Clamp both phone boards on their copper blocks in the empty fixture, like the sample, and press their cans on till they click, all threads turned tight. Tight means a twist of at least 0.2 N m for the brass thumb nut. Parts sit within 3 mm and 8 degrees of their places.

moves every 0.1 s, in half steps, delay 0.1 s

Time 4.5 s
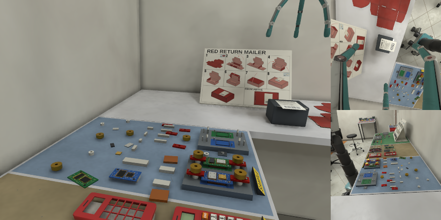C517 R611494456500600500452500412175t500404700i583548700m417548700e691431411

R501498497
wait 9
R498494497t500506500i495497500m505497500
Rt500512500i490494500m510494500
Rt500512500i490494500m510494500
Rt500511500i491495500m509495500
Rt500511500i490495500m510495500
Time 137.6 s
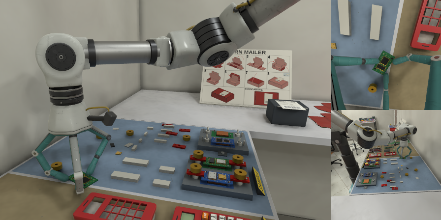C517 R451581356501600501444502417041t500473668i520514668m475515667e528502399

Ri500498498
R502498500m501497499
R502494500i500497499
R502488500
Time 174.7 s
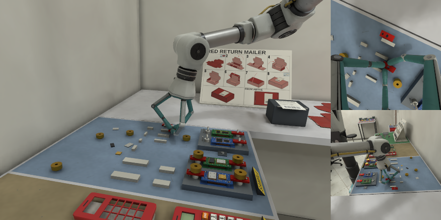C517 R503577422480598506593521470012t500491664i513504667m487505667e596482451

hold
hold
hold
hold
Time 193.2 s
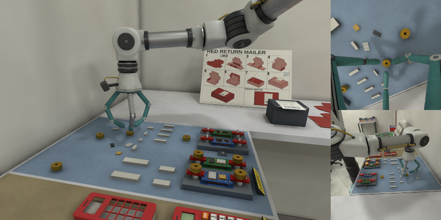C517 R470575418500600499473501596034t500476668i520512667m480512667e556491437

hold
R502498498
R502500498
R502504500
R502510502
R502516502
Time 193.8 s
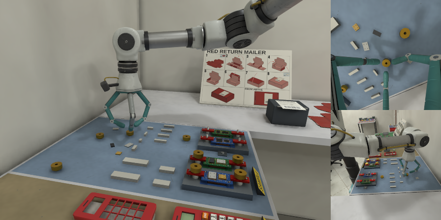C517 R470575418500600499473501596034t500476668i520512667m480512667e557491437

R502520500
R502522500
R502522498
hold
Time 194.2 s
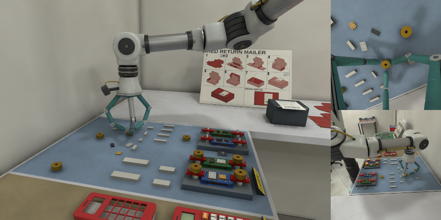C517 R470579419500600499473501596034t500476668i520512667m480512667e557492436

hold
R502500498
Rt500503500i498499500m502499500
Rt500505500i496498500m504497500
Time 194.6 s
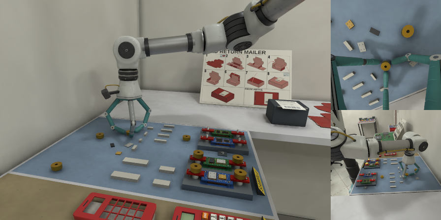C517 R470580419500600499473501596034t500476668i520512667m480512667e556493436

Rt500505500
Rt500505500i496498500m504497500
Rt500505500i496498500m504498500
Rt500505500i496498500m504498500
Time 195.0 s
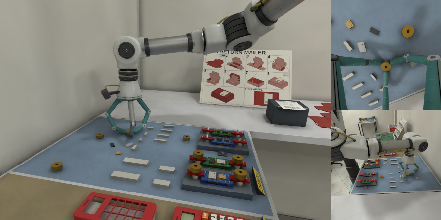C517 R470581419500600499473501596022t500483668i515509667m485508667e556493436

Rt500499500i501500500m501500500
Rt500502498i497498498m503499498
Rt500505496i494496496m506497496
Rt500508496i491495496m507496496
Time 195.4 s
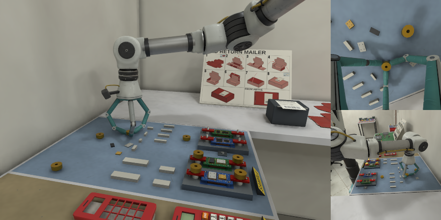C517 R470581419500600499473501596021t500484667i515509667m486508667e556493436

Rt500506497i492495496
R502494498
R502490498
R502484498
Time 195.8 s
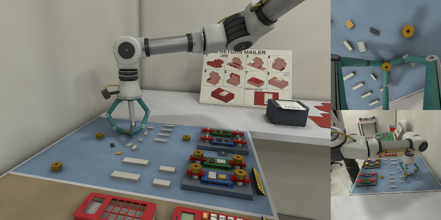C517 R470580419500600499473501596019t500485666i514509667m486508666e556493436

R502480498
R502474498
R502472498
R502472498
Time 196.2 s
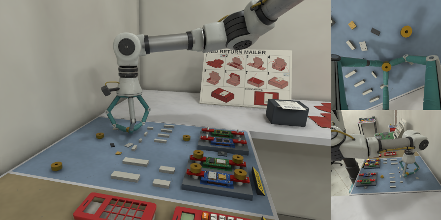C517 R470578419500600499473501596019t500485666i515509667m486508666e557492436

R502476498
hold
R502490498
hold
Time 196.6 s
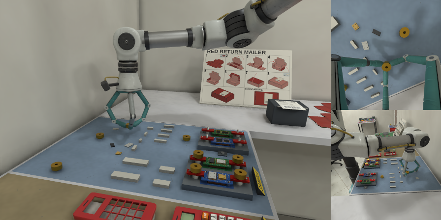C517 R470574419500600499473501596019t500485666i515509667m486507666e557491437

hold
hold
R512492497502494500500
R524486499502488500500
R555474498500470500500
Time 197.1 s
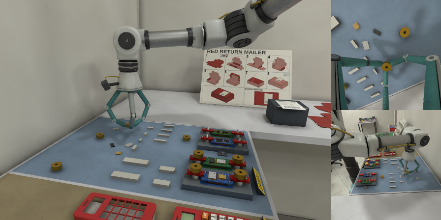C517 R471574419500600500470500595019t500485666i515509667m486507666e558490438

R585464497500454500500
R614464495500438500500
R630472493500430500500
R638484493498424500500
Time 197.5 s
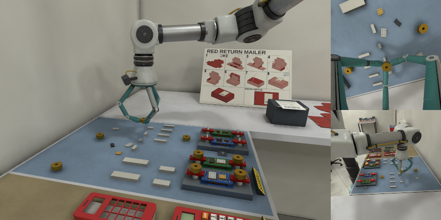C517 R487569419500600500443499582019t500485666i515509667m486507666e571485446

R640492495498422498500
R642498494500422498500t500504498i492495495m507498497
R642500492500422498500
R638502493500424498500
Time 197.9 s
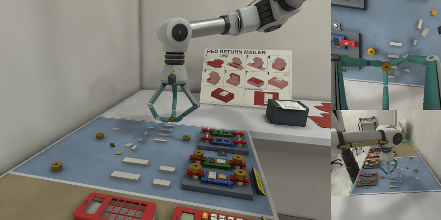C517 R507568418500600500416500554019t500485666i515509667m486507666e585477452

R628500493500428498500
R610500495500440498500
R589500494498452500500
R558502495498468500500
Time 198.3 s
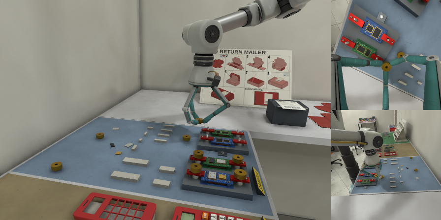C517 R528569418500600500401500517019t500485666i515509667m487507666e599466456

R534502496500482500500
R514502497500492498500
hold
R502500498
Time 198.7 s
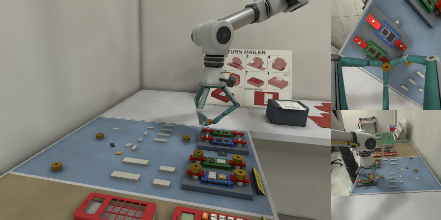C517 R533570418500600500400500506019t500485666i514509667m487507666e604460457

R502500498
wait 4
R502498498
R502502498
R502504498
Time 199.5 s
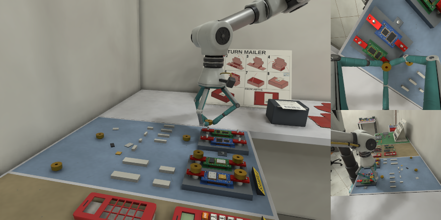C517 R533570418501600500400501506019t500485666i514509667m487507666e604461457

R502506498
R500508498
R502510498
R502512498
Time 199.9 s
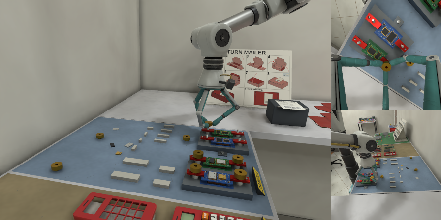C517 R533572418501600500400501506019t500485666i514509667m487507666e604461457

R501508496
hold
R502500498
hold
